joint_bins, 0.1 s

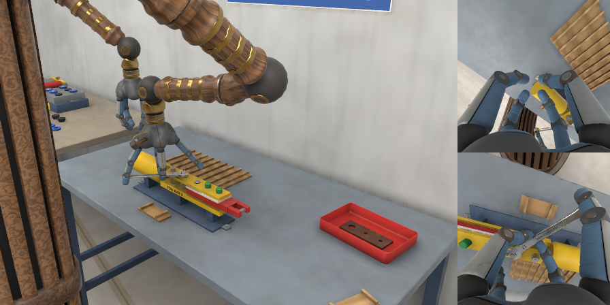R joints 11 55 -110 103 48 -83 40, 409 131 132, 5 -2 -100, 48 87 1, 12, tips 0 -15 178, 117 -9 177, 1 16 178, -129 0 171. L joints 66 94 -133 114 73 -49 -127, 513 423 208, 0 0 -100, 100 2 0, 34, tips 0 27 179, 27 0 179, 0 -27 179, -26 0 179. Torso joints 632. Base. Camera -339 -927 735, 65 65 -38, 71 -71 0

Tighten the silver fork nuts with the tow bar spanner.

128 128 129 128 127 128 130 1 128 128 128 128 128 128 128 128 128 128 128 128 128 128 128 128 128 128 128 44 128 128 128 128 128 128 128 128 128 128 128 128 128 128 128 128
